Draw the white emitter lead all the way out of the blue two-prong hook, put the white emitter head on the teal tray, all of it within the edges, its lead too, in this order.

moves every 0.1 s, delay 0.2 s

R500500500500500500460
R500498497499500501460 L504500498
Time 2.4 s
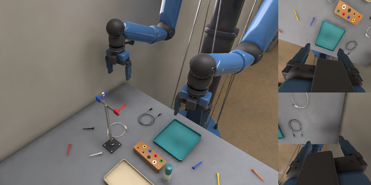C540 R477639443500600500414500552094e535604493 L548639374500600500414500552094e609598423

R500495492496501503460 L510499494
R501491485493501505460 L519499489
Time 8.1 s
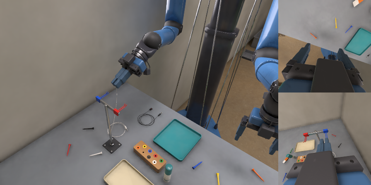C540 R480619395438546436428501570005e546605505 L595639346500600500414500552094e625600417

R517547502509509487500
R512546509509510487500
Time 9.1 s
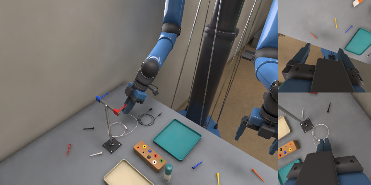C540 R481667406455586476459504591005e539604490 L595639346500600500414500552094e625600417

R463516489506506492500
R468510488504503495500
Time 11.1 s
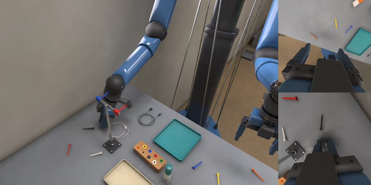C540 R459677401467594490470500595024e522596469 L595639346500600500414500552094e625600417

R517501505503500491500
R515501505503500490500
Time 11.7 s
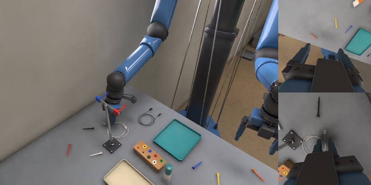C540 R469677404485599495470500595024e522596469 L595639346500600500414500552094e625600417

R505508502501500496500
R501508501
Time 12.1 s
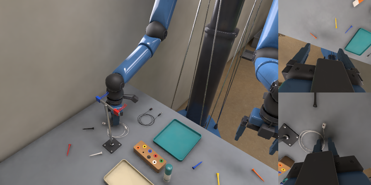C540 R473680405493600498470500595024e521595468 L595639346500600500414500552094e625600417

hold
hold
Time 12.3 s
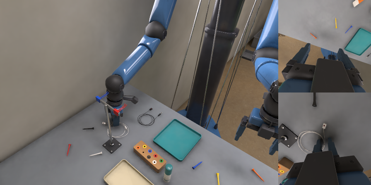C540 R472681405493600498470500595024e520595467 L595639346500600500414500552094e625600417

hold
hold
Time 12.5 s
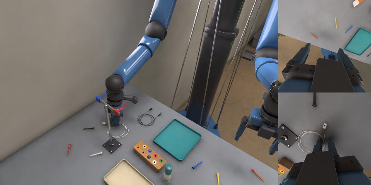C540 R472681405493600498470500595024e520595467 L595639346500600500414500552094e625600417

R500500501500500500476
hold
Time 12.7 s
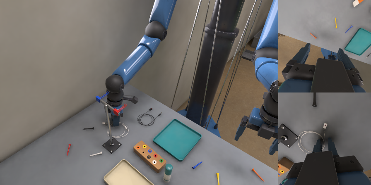C540 R472681405493600498470500595024e520595467 L595639346500600500414500552094e625600417

R500500500
hold
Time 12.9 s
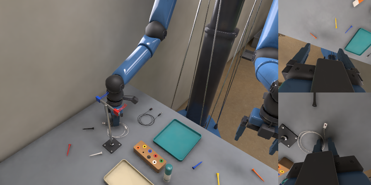C540 R472681405493600498470500595024e520595467 L595639346500600500414500552094e625600417

hold
hold
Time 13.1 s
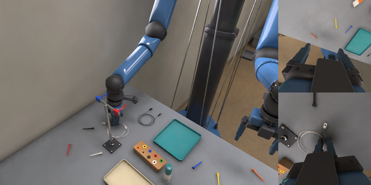C540 R472681405493600498470500595003e520595467 L595639346500600500414500552094e625600417

hold
hold
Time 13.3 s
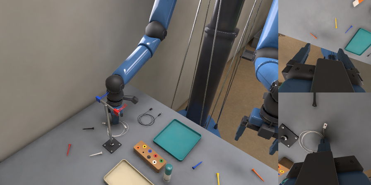C540 R472681405493600498470500595001e520595467 L595639346500600500414500552094e625600417

R500494503
R501487506
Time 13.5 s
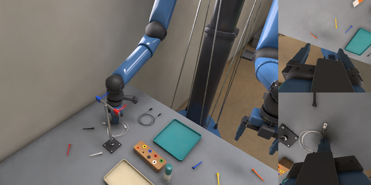C540 R472681405493600498470500595001e520595467 L595639346500600500414500552094e625600417

R504477510500498501500
R507469513499495502500
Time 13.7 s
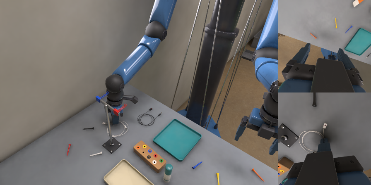C540 R473679406493600498470500595001e522596469 L595639346500600500414500552094e625600417

R512462515498493502500
R516457515498491503500
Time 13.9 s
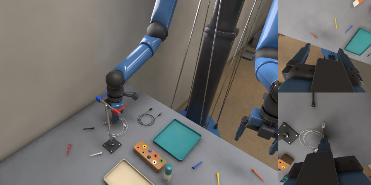C540 R474673408492600497468500595001e525599474 L595639346500600500414500552094e625600417

R520456514498490503500
R524458512497489503500
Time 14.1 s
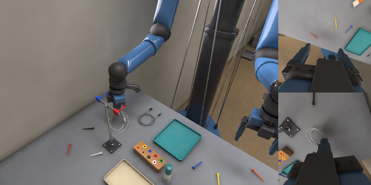C540 R476667410491599495464501593001e528600478 L595639346500600500414500552094e625600417

R530463505497489504500
R536469499498489504500
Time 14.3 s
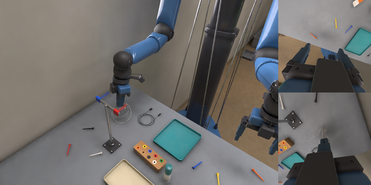C540 R480657414489599493457502590001e532602483 L595639346500600500414500552094e625600417

R542477491498488504500
R545485485497488504500
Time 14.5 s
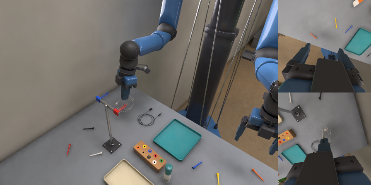C540 R488647415486598489448502585001e538604490 L595639346500600500414500552094e625600417

R547491481497488503500
R547494479497489503500
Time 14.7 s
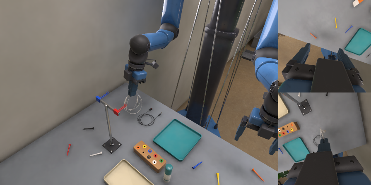C540 R498643412484598485440502580001e541605492 L595639346500600500414500552094e625600417

R546495478497489503500
R546495478497489503500
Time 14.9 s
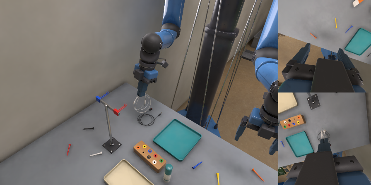C540 R508641408482597482433502575001e542605492 L595639346500600500414500552094e625600417

R547494479497489503500
R546495479497490503500
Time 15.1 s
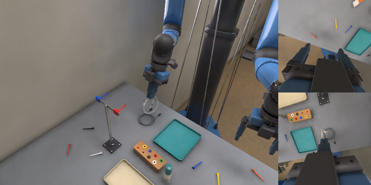C540 R518640403481596479428501569001e543605491 L595639346500600500414500552094e625600417

R541495481498493502500
R535496484499495501500
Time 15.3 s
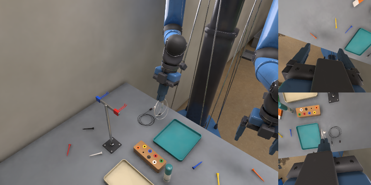C540 R528639398480595475422500563001e544604489 L595639346500600500414500552094e625600417

R525497488499497500500
R516498493
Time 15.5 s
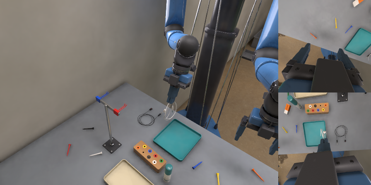C540 R537638394480594473419500559001e546604486 L595639346500600500414500552094e625600417

R508499497
hold
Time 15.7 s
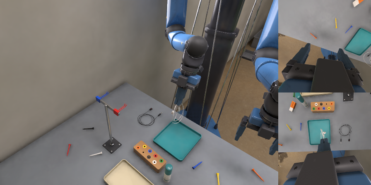C540 R541637392480594472419500558001e546604485 L595639346500600500414500552094e625600417

hold
hold
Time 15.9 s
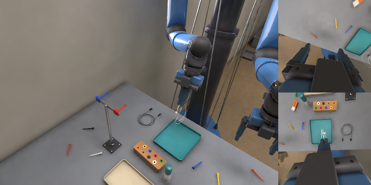C540 R543637391480594472419500558001e546604484 L595639346500600500414500552094e625600417

hold
hold
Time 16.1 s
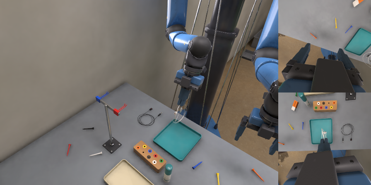C540 R543637391480594472418500558001e546604484 L595639346500600500414500552094e625600417

R500499500
hold
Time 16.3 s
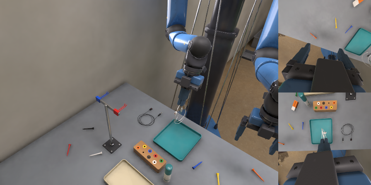C540 R543637391481594472418500558001e546604484 L595639346500600500414500552094e625600417

hold
R500500500
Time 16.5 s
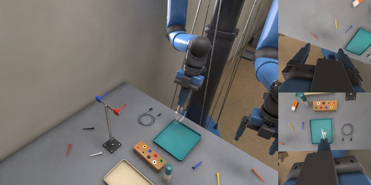C540 R543637391481594472418500558001e546604484 L595639346500600500414500552094e625600417

hold
hold
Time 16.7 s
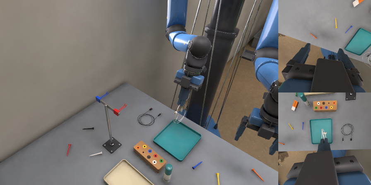C540 R543637391481594472418500558001e546604484 L595639346500600500414500552094e625600417

hold
hold
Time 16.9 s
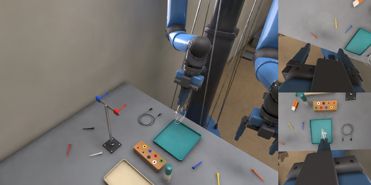C540 R543637391481594472418500558001e546604484 L595639346500600500414500552094e625600417

hold
hold
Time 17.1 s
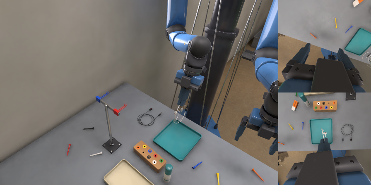C540 R543637391481594472418500558001e546604484 L595639346500600500414500552094e625600417

hold
R506502498500498500500
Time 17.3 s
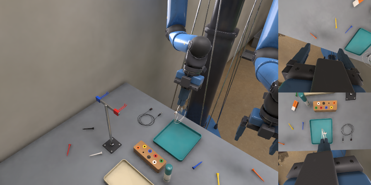C540 R543637391481594472418500558001e546604484 L595639346500600500414500552094e625600417

R513505495501496500500
R521510490502493500500
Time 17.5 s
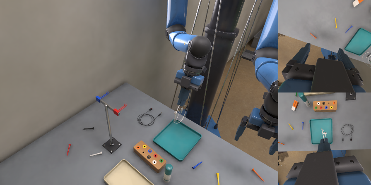C540 R543637391481594472418500558001e547603484 L595639346500600500414500552094e625600417

R525516486503489499500
R520523484503487499500
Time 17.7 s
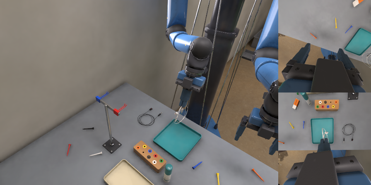C540 R545638390481594472417500556001e547603483 L595639346500600500414500552094e625600417

R512528485503487499500
R504529487503487499500
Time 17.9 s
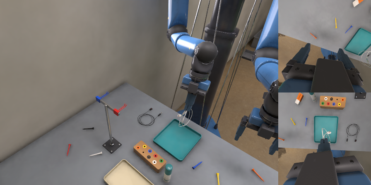C540 R552643386485595473411499546001e548602479 L595639346500600500414500552094e625600417

R497527490503487499500
R490524491503487498500
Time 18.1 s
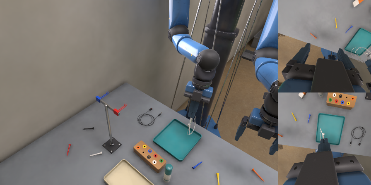C540 R554648384487596474408498540001e549602477 L596639346500600500414500552094e625600417

R485521492503487498500
R481518494503488499500
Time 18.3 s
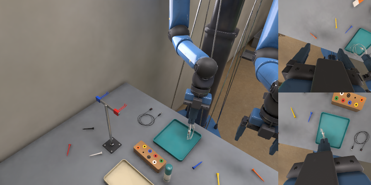C540 R553656381491597476404498528001e548601474 L595639346500600500414500552094e625600417

R478516496503489499500
R478516496503489499500
